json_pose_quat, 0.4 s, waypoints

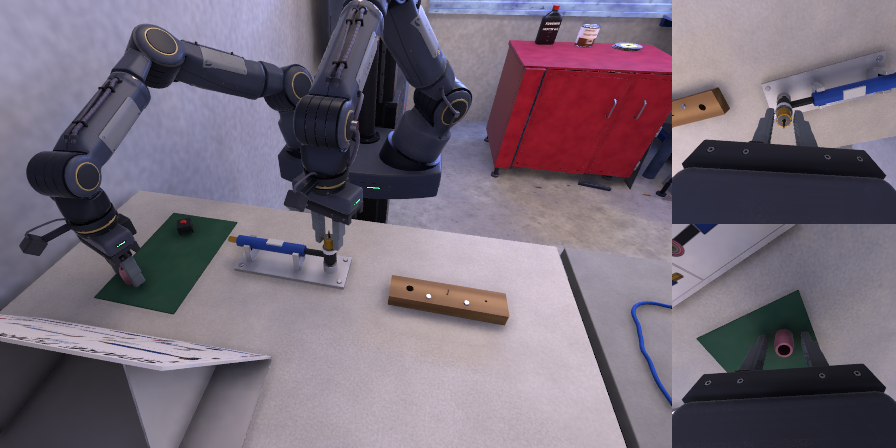R 615 -350 23, 0 0 -100, -32 -95 0, 48. L 505 24 90, 0 0 -100, -33 -94 0, 28. Base. Camera 944 154 519, -73 -19 -65, -24 97 -2
{"right": {"position": [0.615, -0.350, 0.023], "rotation": [0.002, -0.987, 0.163, 0.003], "gripper": 0.048}, "left": {"position": [0.505, 0.024, 0.090], "rotation": [0.001, 0.986, -0.169, -0.001], "gripper": 0.028}, "base": [0.000, 0.000, 0.000]}

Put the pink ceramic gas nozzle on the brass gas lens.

{"left": {"position": [0.505, 0.023, 0.091], "rotation": [0.000, 0.985, -0.170, -0.002], "gripper": 0.000}}
